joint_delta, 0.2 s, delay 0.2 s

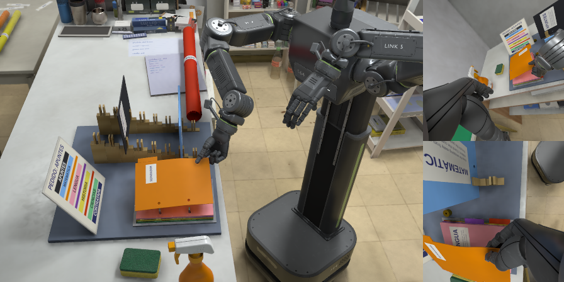R joints 99 8 -107 83 -119 62 74, 643 48 113, 95 19 -23, -22 -9 -97, 0, tips 12 34 103, 20 42 105, 5 43 105, -9 36 47, -18 35 42. L joints -10 130 38 121 105 -64 55, 444 223 306, 0 0 -100, -100 0 0, 81, tips 13 10 103, 18 -89 104, 3 -90 105, -11 -90 102, -24 -88 86. Torso joints 803. Base. Camera 1166 801 990, -45 -60 -66, -80 59 1

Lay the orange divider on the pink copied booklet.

R481498490497479490513500t507540470i492476485m498480485r500500500l500500500 B500500500
